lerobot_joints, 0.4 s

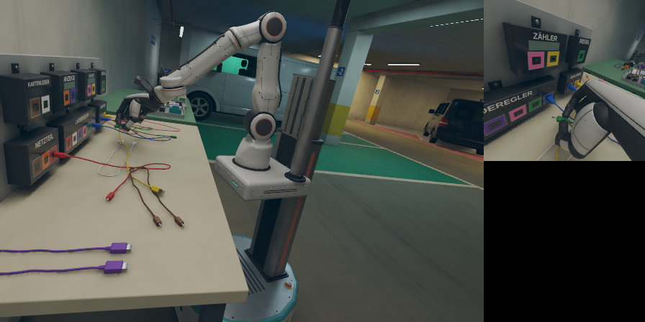R joints 16 0 135 -97 29 140, 567 -221 922, 45 0 -89, 22 -97 12, 0, tips 25 52 154, 26 79 156, 9 64 88, -14 61 79, -31 60 72. Torso joints 448. Base. Camera 654 871 1210, -50 -81 -31, -86 47 18
{"j1.pos": 15.7, "j2.pos": -0.3, "j3.pos": 135.2, "j4.pos": -96.9, "j5.pos": 29.4, "j6.pos": 140.1, "grip.pos": 0, "thumb_x.pos": 25.2, "thumb_y.pos": 51.5, "thumb_z.pos": 154.1, "index_x.pos": 26.0, "index_y.pos": 79.3, "index_z.pos": 156.1, "middle_x.pos": 9.3, "middle_y.pos": 64.5, "middle_z.pos": 88.4, "ring_x.pos": -14.3, "ring_y.pos": 60.9, "ring_z.pos": 79.4, "little_x.pos": -31.1, "little_y.pos": 59.9, "little_z.pos": 72.1, "t1.pos": 448.1, "forward.pos": 0.0, "left.pos": 0.0, "turn_left.pos": 0.0}

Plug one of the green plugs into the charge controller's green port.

{"j1.pos": 4.4, "j2.pos": 11.0, "j3.pos": 125.6, "j4.pos": -94.5, "j5.pos": 55.3, "j6.pos": 146.4, "grip.pos": 0, "thumb_x.pos": 27.5, "thumb_y.pos": 69.1, "thumb_z.pos": 145.4, "index_x.pos": 30.0, "index_y.pos": 61.5, "index_z.pos": 145.8, "middle_x.pos": 9.3, "middle_y.pos": 63.7, "middle_z.pos": 88.7, "ring_x.pos": -14.8, "ring_y.pos": 60.8, "ring_z.pos": 78.6, "little_x.pos": -30.5, "little_y.pos": 59.8, "little_z.pos": 72.4, "t1.pos": 448.0, "forward.pos": 0.1, "left.pos": 0.0, "turn_left.pos": 0.0}
